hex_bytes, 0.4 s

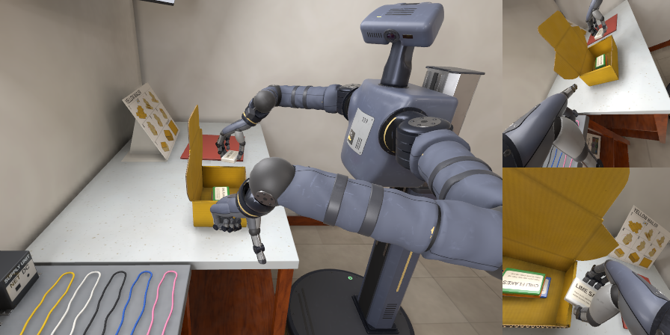R -55 399 936, -2 100 -9, -96 1 27, 45, tips 15 16 124, 21 76 125, 4 76 125, -12 77 122, -27 72 109. L -9 391 477, -2 100 3, 57 4 -82, 96, tips 17 31 114, 27 -146 94, 5 -40 64, -9 -38 59, -21 -38 54. Base. Camera 1326, 2 43 90, 100 -4 0

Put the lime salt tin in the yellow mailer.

C5D6D186E84483546EB08800800800800800800800800800800800800800800800800800800800800800000800800800800800800800800800800800800800800800800800800
